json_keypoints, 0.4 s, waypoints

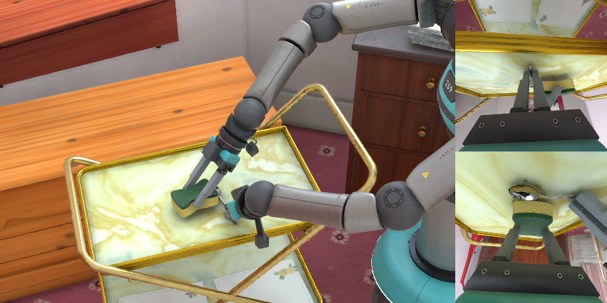R 619 -54 647, 62 26 -74, -37 93 2, 44. L 539 -7 623, 22 -61 -77, 94 33 1, 7. Camera 656 1168 1847, -7 -75 -66, -99 13 -3
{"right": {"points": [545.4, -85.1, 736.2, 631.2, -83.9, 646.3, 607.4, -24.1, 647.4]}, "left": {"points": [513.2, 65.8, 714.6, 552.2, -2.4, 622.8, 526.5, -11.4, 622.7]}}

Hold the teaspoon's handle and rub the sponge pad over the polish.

{"right": {"points": [543.0, -98.2, 734.3, 628.4, -96.1, 644.4, 605.4, -38.2, 645.5]}, "left": {"points": [497.3, 58.1, 714.6, 547.6, -1.5, 622.8, 530.6, -12.1, 622.7]}}
